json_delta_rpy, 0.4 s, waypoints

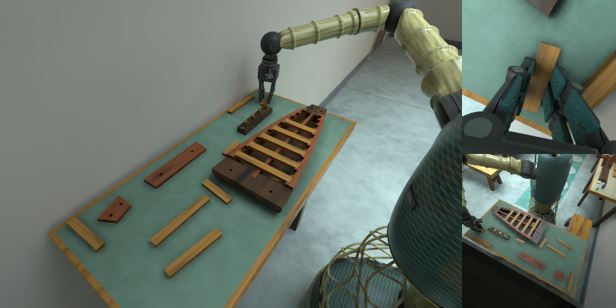R 635 -548 23, 0 1 -100, 100 -6 0, 23. Base. Camera 492 467 587, 22 -71 -67, -96 -29 0

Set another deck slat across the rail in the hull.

{"arm": {"position": {"x": -1.4, "y": 1.3, "z": 11.7}, "rotation": {"roll": 0.1, "pitch": 0.0, "yaw": 0.8}, "grip": 0.00}, "base": {"forward": 0.1, "left": 0.0, "turn_left": 0.0}}
